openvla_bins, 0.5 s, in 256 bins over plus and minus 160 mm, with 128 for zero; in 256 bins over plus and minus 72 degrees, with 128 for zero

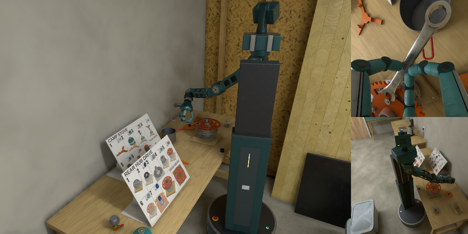R 72 42 1941, -11 99 1, 25 2 97, 9, tips 0 -23 138, 6 3 135, -7 4 135. Base. Camera 996, -2 -91 -42

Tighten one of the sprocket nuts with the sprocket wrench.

133 128 128 125 127 129 0 128 128 128 128 128 128 128 128 128 128 128 128
